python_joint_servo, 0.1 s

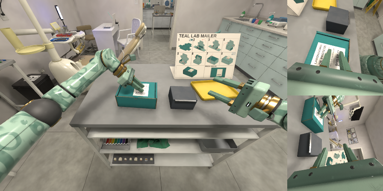R joints 82 94 -85 134 107 7 61, 495 -264 1047, 78 62 -10, 8 6 99, 51. L joints 79 16 -53 65 -115 97 -86, 609 13 950, -7 -71 -70, -100 9 1, 25. Torso joints 253. Base. Head 0 43. Camera 186 0 1292, 73 0 -68, 0 -100 0
right.servo_j([1.438, 1.633, -1.490, 2.332, 1.865, 0.119, 1.063])
right.gripper.move(0.051)
left.servo_j([1.385, 0.284, -0.919, 1.127, -2.004, 1.694, -1.497])
left.gripper.move(0.025)
torso.move(0.253)
base.move(0.000, 0.000, 0.000)
head.move(0.002, 0.751)

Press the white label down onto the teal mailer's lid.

right.servo_j([1.433, 1.632, -1.485, 2.334, 1.888, 0.120, 1.039])
left.servo_j([1.425, 0.338, -0.912, 1.164, -1.982, 1.751, -1.498])
left.gripper.move(0.029)
